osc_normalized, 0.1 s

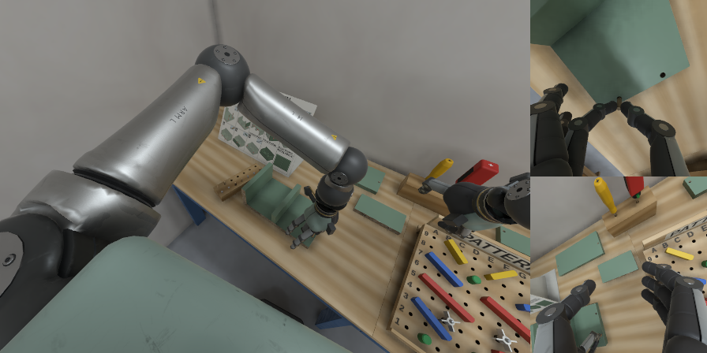R 526 -240 233, 56 0 -83, -45 -84 -30, 67, tips 0 -43 144, 23 42 146, 0 42 147, -23 41 146. L 421 3 52, 0 1 -100, 66 -75 -1, 3, tips 0 12 145, 23 -78 144, 0 -9 147, -23 -78 145. Base. Camera 124 31 638, 57 28 -77, 43 -90 0

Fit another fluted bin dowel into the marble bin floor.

[0.000, 0.000, 0.000, 0.000, 0.000, 0.000, -0.08, 0.000, 0.000, 0.000, 0.000, 0.000, 0.000, 0.000, 0.000, 0.000, 0.000, 0.000, 0.000, 0.002, 0.000, -0.004, 0.000, 0.000, 0.000, 1.00, 0.000, 0.000, 0.000, 0.000, 0.000, 0.000, 0.000, 0.000, 0.000, 0.000, 0.000, 0.000, 0.000, 0.000, 0.000]
